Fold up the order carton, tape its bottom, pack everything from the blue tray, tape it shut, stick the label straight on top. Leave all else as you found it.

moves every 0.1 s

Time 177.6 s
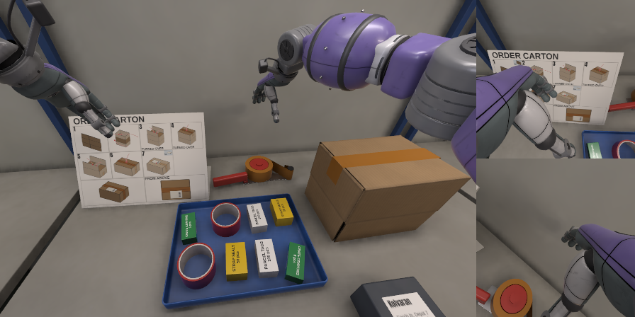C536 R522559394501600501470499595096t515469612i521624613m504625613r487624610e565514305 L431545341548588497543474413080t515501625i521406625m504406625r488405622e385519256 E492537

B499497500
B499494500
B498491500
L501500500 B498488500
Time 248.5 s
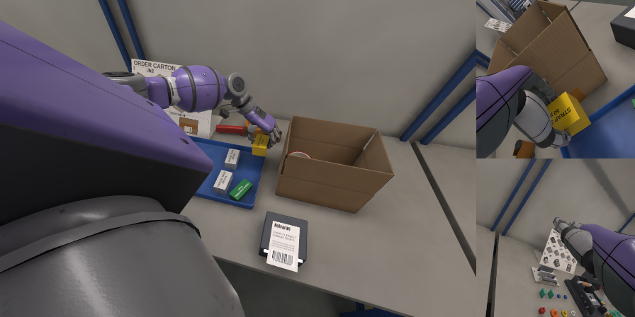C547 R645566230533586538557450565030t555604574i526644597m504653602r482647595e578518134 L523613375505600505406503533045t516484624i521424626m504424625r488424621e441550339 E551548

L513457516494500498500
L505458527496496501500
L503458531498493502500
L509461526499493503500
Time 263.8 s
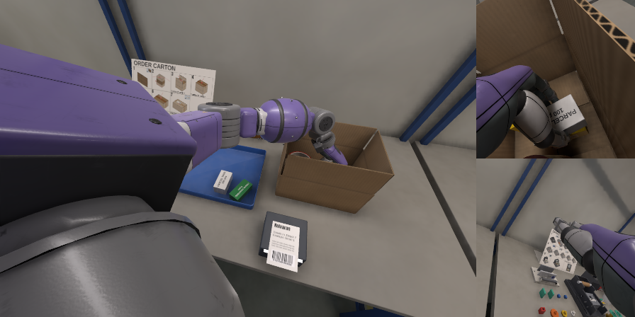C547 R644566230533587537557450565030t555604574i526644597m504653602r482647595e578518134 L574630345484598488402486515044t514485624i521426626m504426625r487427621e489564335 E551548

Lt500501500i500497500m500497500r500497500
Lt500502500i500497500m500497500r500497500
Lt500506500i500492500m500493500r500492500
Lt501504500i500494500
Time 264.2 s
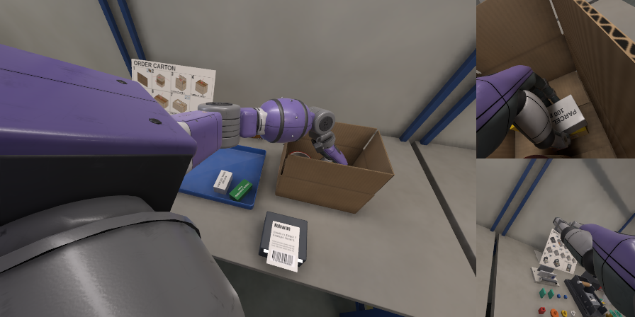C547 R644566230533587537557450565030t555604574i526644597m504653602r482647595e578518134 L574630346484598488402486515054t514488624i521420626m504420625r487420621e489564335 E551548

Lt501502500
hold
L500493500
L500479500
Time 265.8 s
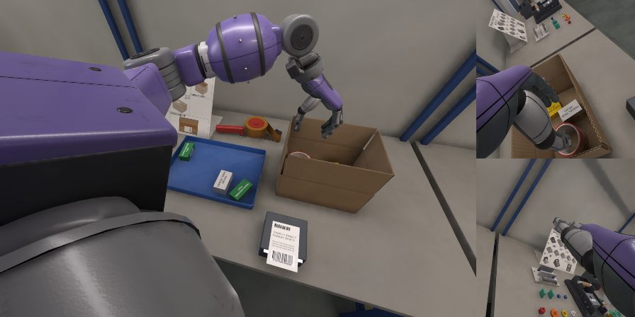C547 R644566230533587538557450565030t555604574i526644597m504653602r482647595e578518134 L545578347491600497402491520057t515489624i521418626m504418625r487418621e459542345 E551548

L437513502504504496500
L439520502504504497500
L442527502504504497500
L445532502504504497500
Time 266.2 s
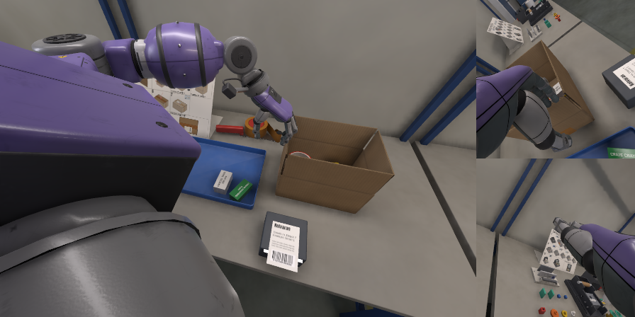C547 R644566230533587538557450565030t555604574i526644597m504653602r482647595e578518134 L520587348496600504403495525057t515489624i521418626m504418625r487418621e431534337 E551548

L448537502504503497500
L450542502503503497500
L455546502503503497500e481484484
L458550502503503498500e490495491
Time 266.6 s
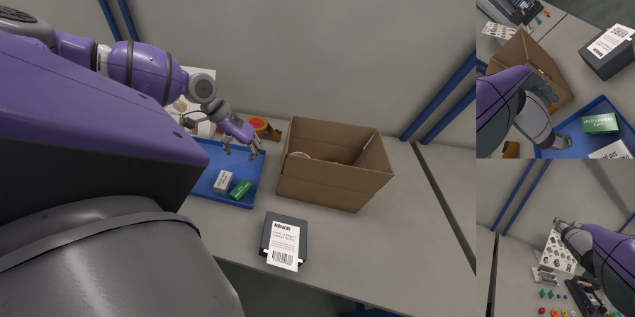C547 R645566230533587538557450565030t555604574i526644597m504653602r482647595e578518134 L499606349502600509404499529057t515489624i521418626m504418625r487418621e418523328 E551548

L462552502503502498500e495502496
L464555501503502498500e499509500
L475542501503502499500
L488522501
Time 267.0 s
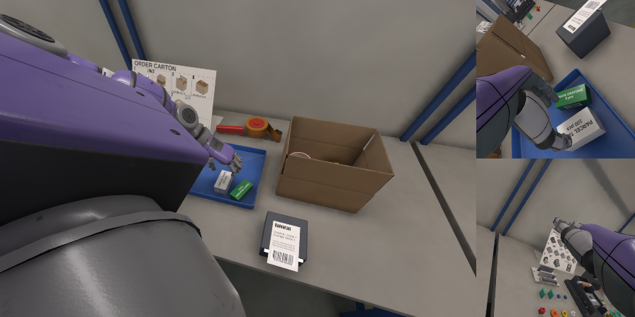C547 R645566230533587537557450565030t555604574i526644597m504653602r482647595e579518134 L487626350504599513405500531057t515489624i521418626m504418625r487418621e417526328 E551548

hold
hold
hold
L500512500t500501500i500498500m500498500r500498500
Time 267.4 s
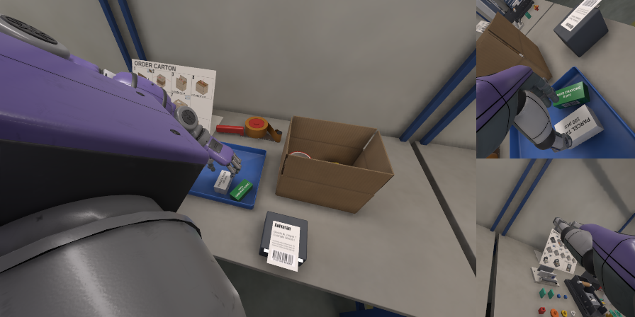C547 R645566230533587537557450565030t555604574i526644597m504653602r482647595e579518134 L487626351504599513405500531057t515489624i521418626m504418625r487417621e418527328 E551548

L500524500
L501527500500501500500t500501500r500498500
L501523500
L500521500
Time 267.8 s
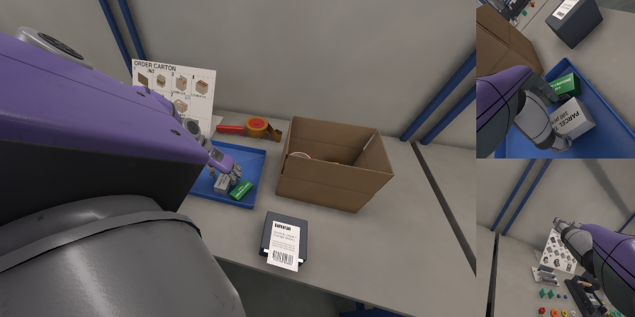C547 R645567230533587537557450565030t555604574i526644597m504653602r482647595e578518134 L487637350504599513405500532059t515490624i521416626m504416625r487415621e422532331 E551548

L499519500
L500511500
hold
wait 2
Lt500495500i500504500m500505500r500505500
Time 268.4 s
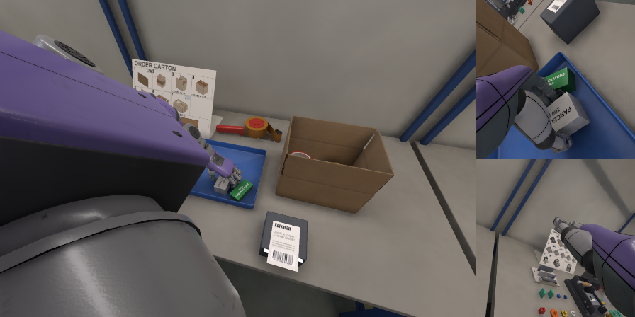C547 R645566230533587537557450565030t555604574i526644597m504653602r482647595e579518134 L487641351504599513405500532059t515490624i521416626m504416625r487415621e424535333 E551548

hold
Lt500495500i500504500m500505500r500505500
Lt500496500i500505500m500505500r500505500
Lt500496500i500505500m500505500r500505500
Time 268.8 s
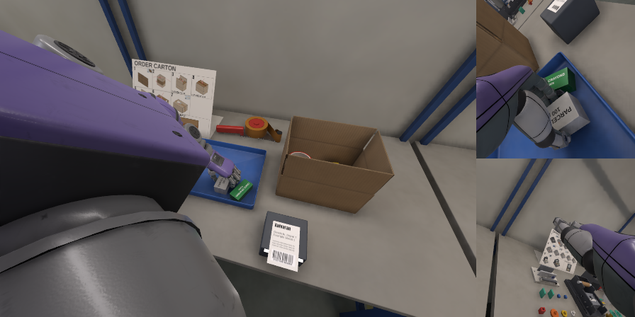C547 R645566230533587537557450565030t555604574i526644597m504653602r482647595e579518134 L487641351504599513405500532048t515485624i521421626m504422625r487422621e424535333 E551548

Lt500496500i500506500m500505500r500505500
Lt500496500i500506500m500505500r500505500
Lt500501500i500503500m501500500r500505500
Lt500495499i500502499m501500500r500505500
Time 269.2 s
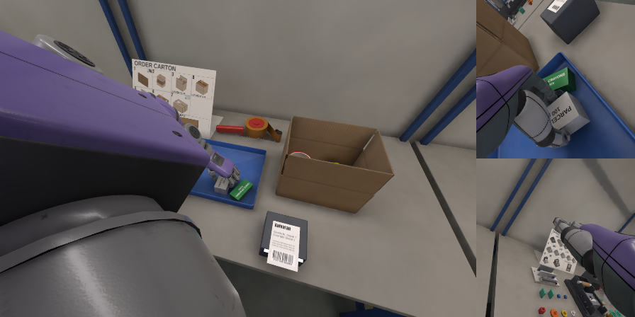C547 R645566230533587537557450565030t555604574i526644597m504653602r482647595e579518134 L487641351504599513405500532043t515484625i521426626m504426625r487427622e424535333 E551548

Lt500489498i500504498m500501499r500501500
Lt501484498i500506499m500503499r500501500
Lt500486498i500507499
L500493500i500508499m500504499
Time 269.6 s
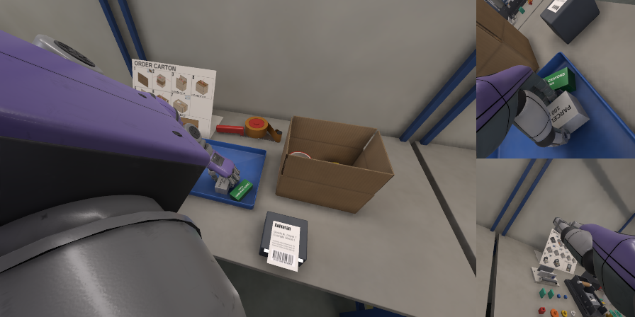C547 R645566230533587537557450565030t555604574i526644597m504653602r482647595e579518134 L487641351504599513405500532040t516481624i521426625m504426625r487427622e424535333 E551548

L500479500r500503499
L501468500
L504465500
L511462501
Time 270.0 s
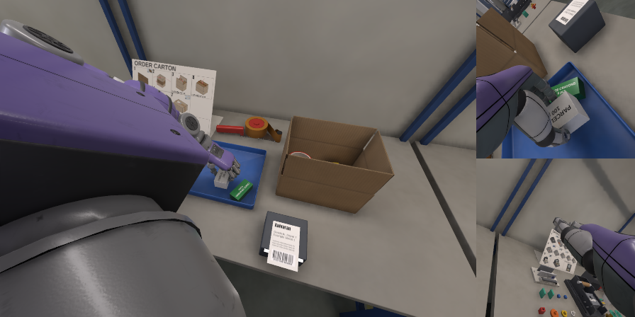C547 R645566230533587537557450565030t555604574i526644597m504653602r482647595e579518134 L488630351504599513405500532040t516481624i521426625m504427625r487428622e419529330 E551548

L520457503
L527454503500499500500
L532453503
L537454503
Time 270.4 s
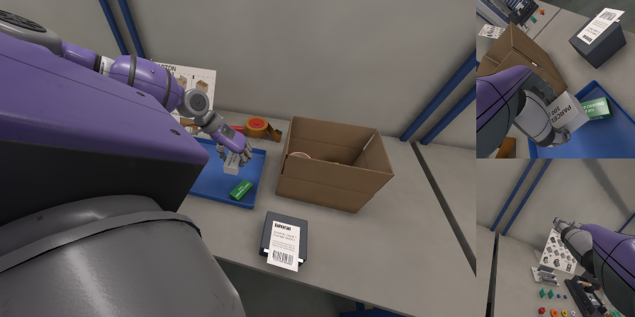C547 R645566230533587537557450565030t555604574i526644597m504653602r482647595e579518134 L498611352504599514405499532040t516481624i521426625m504427625r487428621e418524328 E551548

L542457504
L544460505499499500500
L546462505t498487498r501502500
L548464505500499499500
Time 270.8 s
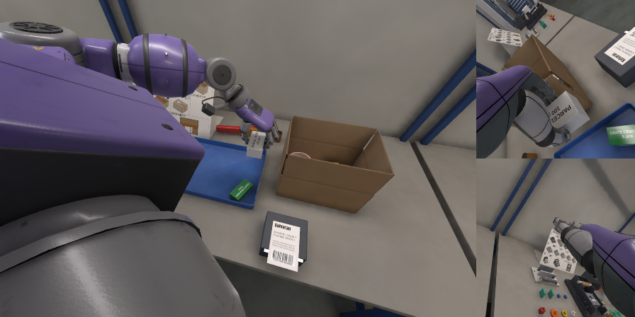C547 R645567230533587537557450565030t555604574i526644597m504653602r482647595e579518134 L517593353503599513405499531040t516482624i521426625m504427625r487428622e425530334 E551548

L550467504500499499500
L551471505500499500500
L554472505500499500500e550515520
L555476505e553509517
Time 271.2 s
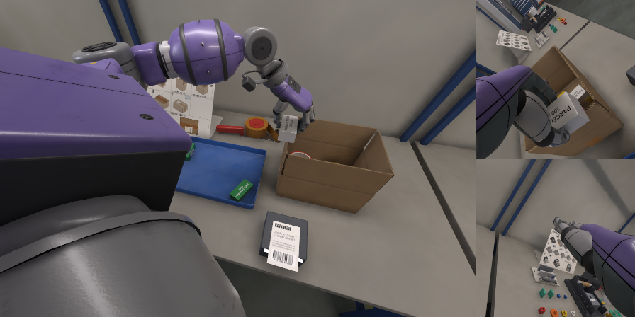C547 R645566230533587537557450565030t555604574i526644597m504653602r482647595e578518134 L539580355503599513404500530040t515482624i521427625m504427625r488427622e444538342 E551548

L555480505
L555485505501499499500
L558490505
L557499505500499500500
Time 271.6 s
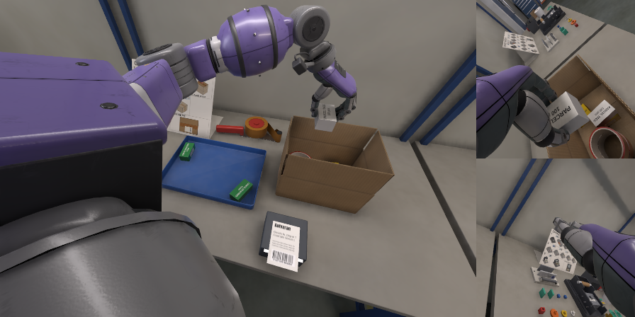C547 R645566230533587537557450565030t555604574i526644597m504653602r482647595e578518134 L563573357504599513404500529040t514482624i521427625m504427625r488427622e469541346 E551548

L556508506500499500500t501487498m500503500r500503499
L555517506
L552524505501499499500
L539523504
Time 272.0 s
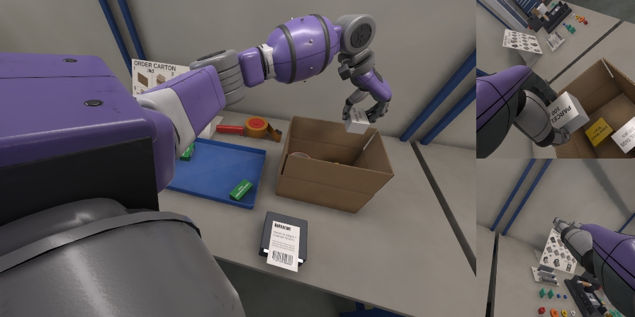C547 R645566230533587537557450565030t555604574i526644597m504653602r482647595e578518134 L587579359503599512404499527040t515482624i521427625m504427625r487428621e493542342 E551548

L518513502
L503504502
hold
hold
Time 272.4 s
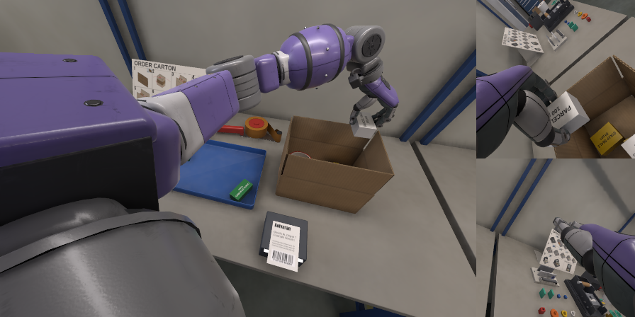C547 R645566230533587537557450565030t555604574i526644597m504653602r482647595e579518134 L591582360503599513404500527040t515482624i521427625m504427625r487428621e498543340 E551548

hold
hold
L500501500
hold
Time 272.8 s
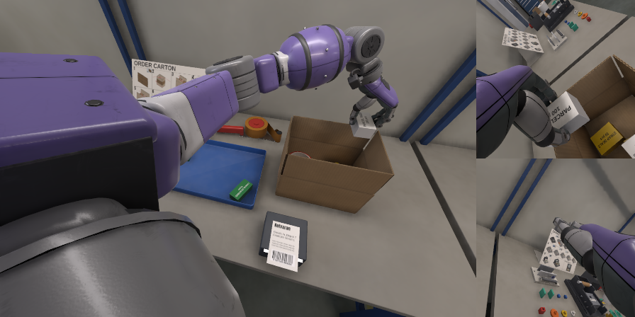C547 R645566230533587537557450565030t555604574i526644597m504653602r482647595e578518134 L591582360504599513404500527040t515482624i521427625m504427625r487428621e498543340 E551548

hold
hold
L500514500
L500529500e498510499
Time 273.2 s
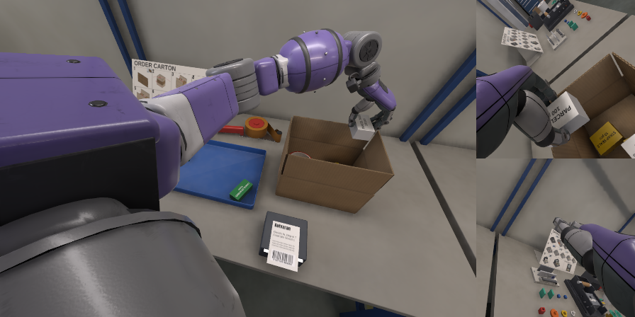C547 R645566230533587537557450565030t555604574i526644597m504653602r482647595e578518134 L591586360504599513404500527040t515482624i521427625m504427625r487428621e498544340 E551548

L500539500
L500539501
L500544500
L500547499
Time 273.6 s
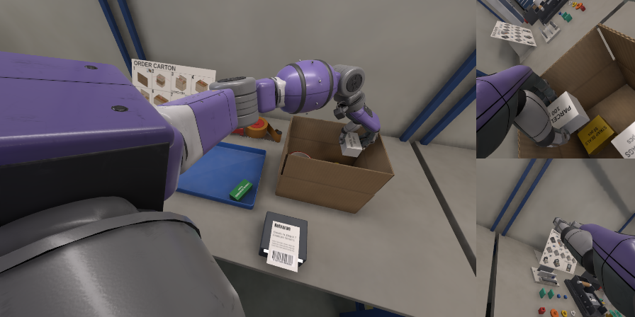C547 R645566230533587537557450565030t555604574i526644597m504653602r482647595e578518134 L591604360504599513404500527040t515482624i521427625m504427625r487428621e498552338 E551548

L499548500
L500547500
L500542500
L500534499
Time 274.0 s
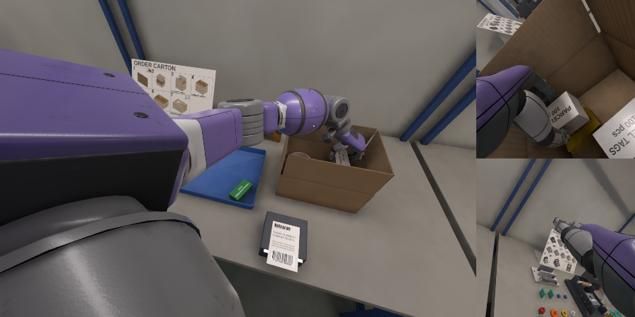C547 R645566230533587537557450565030t555604574i526644597m504653602r482647595e578518134 L591623360504599513404500527040t515482624i521427625m504427625r487428621e502560332 E551548

L500526500
L500520500
L500511500
hold
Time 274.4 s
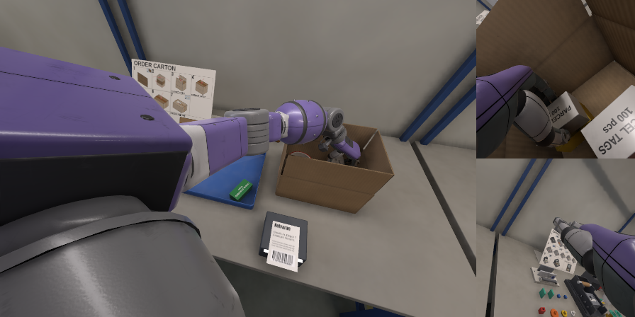C547 R645566230533587537557450565030t555604574i526644597m504653602r482647595e578518134 L591630360504599513404500527040t515482624i521427625m504427625r487428621e505564329 E551548

L499501500
hold
Lt500490498i500505499r500501500
Lt500497500i500502500m500501500
Lt500501500i500499500m500499500r500499500
Lt500501500i500499500m500498500
Lt500501500i500498500m500498500r500498500
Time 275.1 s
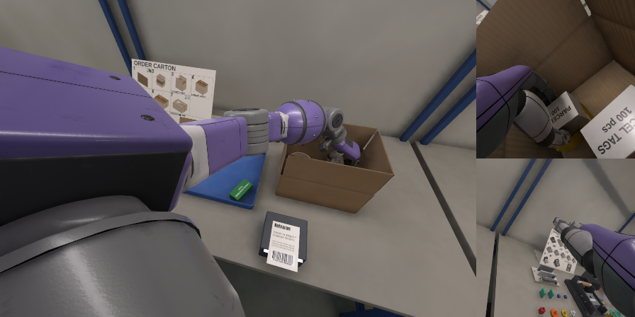C547 R645566230533587537557450565030t555604574i526644597m504653602r482647595e578518134 L591630360504599513404500527044t515484625i521425625m504425626r487426622e505564329 E551548

Lt500502500i500498500m500497500r500497500
Lt500505500i500494500m500494500r500493500
Lt500505500i500494500m500493500r500492500
hold
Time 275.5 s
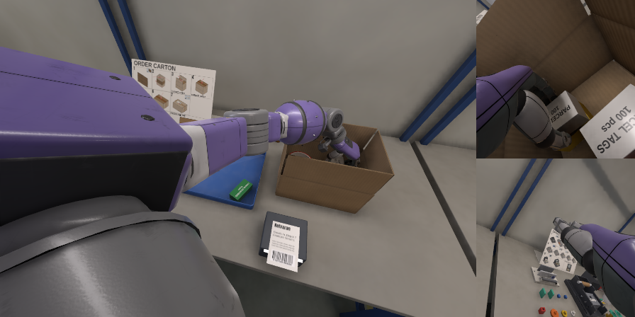C547 R645566230533587537557450565030t555604574i526644597m504653602r482647595e578518134 L591631360504599513404500527053t515488625i521420626m504419626r487420622e504564329 E551548

Lt500501500i500498500m500498500
L500498500
L500486500
L501472501e490487513
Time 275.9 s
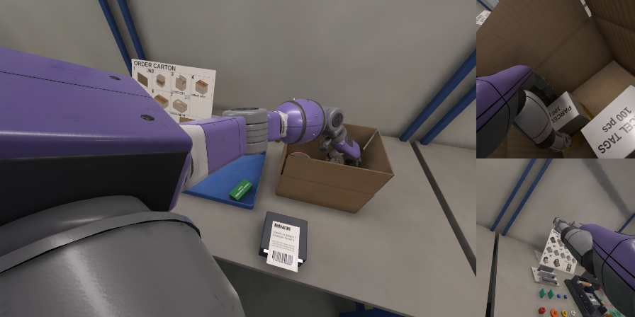C547 R644566230533587537557450565030t555604574i526644597m504653602r482647595e578518134 L591628360504599513404500527056t515489625i521418626m504417626r487417622e503563330 E551548

L501458500e488481516
L500452500e488479515
L500445500
L499445500
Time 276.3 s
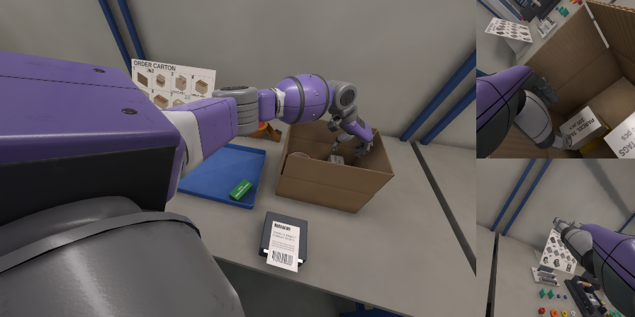C547 R644566230533587537557450565030t555604574i526644597m504653602r482647595e578518134 L591608360504599513404500527056t515489625i521418626m504417626r487417622e498554336 E551548

L495445501499501500500
L489450503498503500500
L476454507497506500500
L462463510495509499500
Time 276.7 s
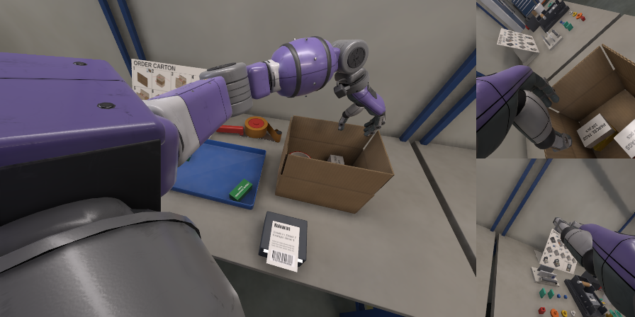C547 R644566230533587537557450565030t555604574i526644597m504653602r482647595e578518134 L586586361504599511405501531056t515489625i521418626m504417626r487417622e493546341 E551548

L450473510493511498500
L442482508493513498500e456495510
L439493504493514497500
L437502501494513496500
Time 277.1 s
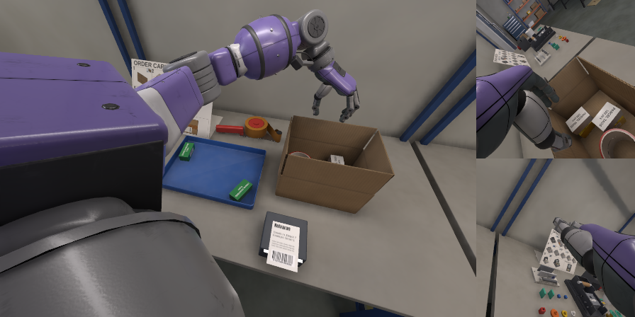C547 R644566230533587538557450565030t555604574i526644597m504653602r482647595e578518134 L563577364509600501412508548056t515489625i521418626m504417626r487417622e475544345 E551548

L437511498495511496500
L438517497497509496500
L440524496499507497500
L444528494501505498500
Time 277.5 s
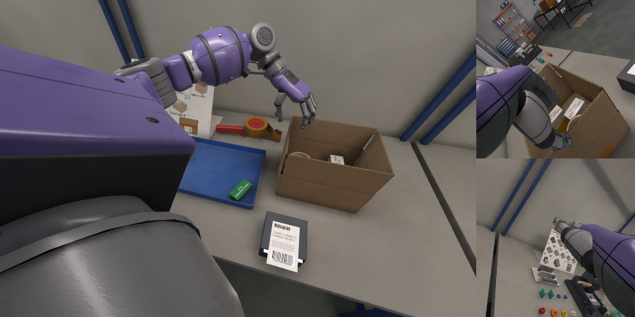C547 R644566230533587538557450565030t555604574i526644597m504653602r482647595e578518134 L536584363515599496420515559056t515489625i521418626m504417626r487417622e451546343 E551548

L448533489502504499500
L451538485503503500500
L457541481504502501500
L461543478505502502500
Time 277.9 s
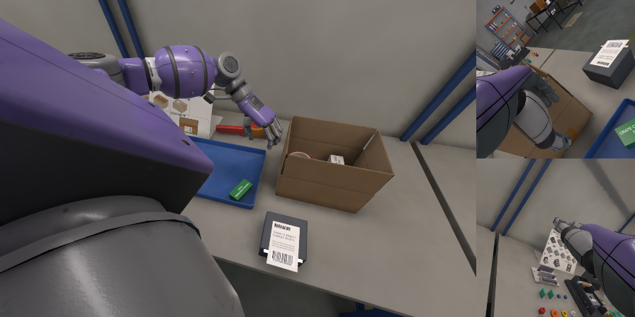C547 R644566230533587538557450565030t555604574i526644597m504653602r482647595e578518134 L515600357516599500423512563056t515489625i521418626m504417626r487417622e431539337 E551548

L468545474505501503500
L474548470505501504500
L480549466505502504500
L484547466505502504500
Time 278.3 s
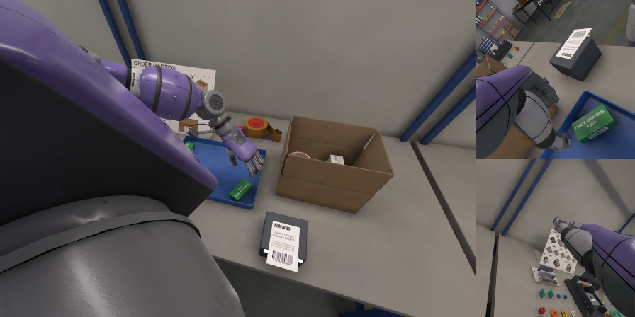C547 R644566230533587537557450565030t555604574i526644597m504653602r482647595e578518134 L503620345511599507424504565056t515489625i521418626m504417626r487417622e425535334 E551548

L491529478
L497509493501500501500
hold
hold
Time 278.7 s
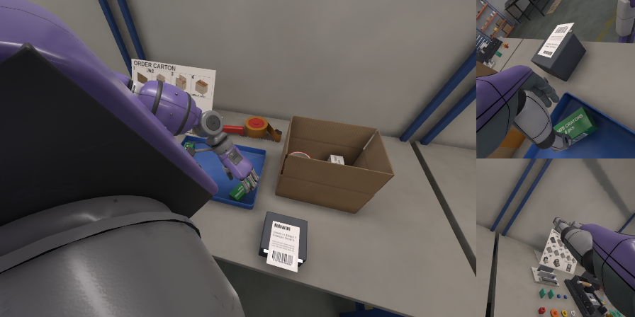C547 R644566230533587537557450565030t555604574i526644597m504653602r482647595e578518134 L501628339509599510425500566056t515489625i521418626m504417626r487417622e425536333 E551548

hold
hold
L500512500t500499500m500501500
L500525500500499500500
L500528500
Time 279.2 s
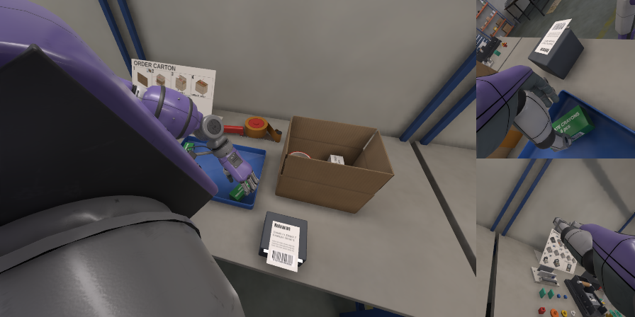C547 R644566230533587537557450565030t555604574i526644597m504653602r482647595e578518134 L501633339509599510424500565055t515488625i521418626m504418626r487417622e426539334 E551548

L500524500
L500521500e507512502
L500518499
L500510500
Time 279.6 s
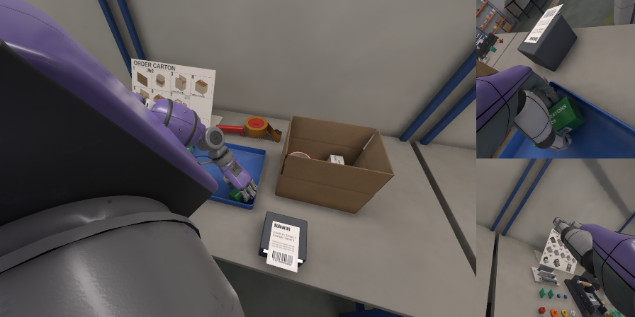C547 R644566230533587537557450565030t555604574i526644597m504653602r482647595e578517134 L501642339509599510424500565055t515488625i521418626m504418626r487417622e429545334 E551548

hold
hold
hold
Lt500497500i500503500m500503500r500503500
Lt500495500i500505500m500505500r500505500
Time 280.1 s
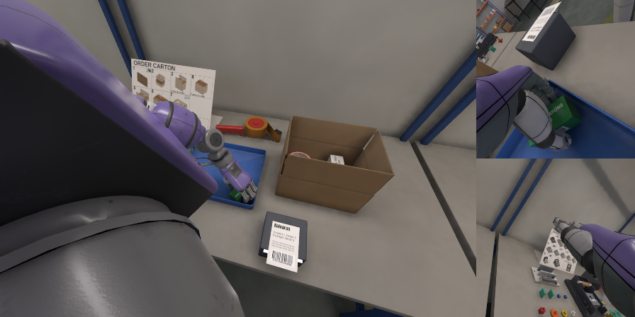C547 R644566230533587537557450565030t555604574i526644597m504653602r482647595e578517134 L500643339509599510424500565054t515487625i521419626m504419626r487418622e429546334 E551548

Li500505500m500505500r500505500
Lt500496500i500505500m500505500r500505500
Lt500496500i500505500m500506500r500505500
Lt500496500i500506500m500506500r500505500
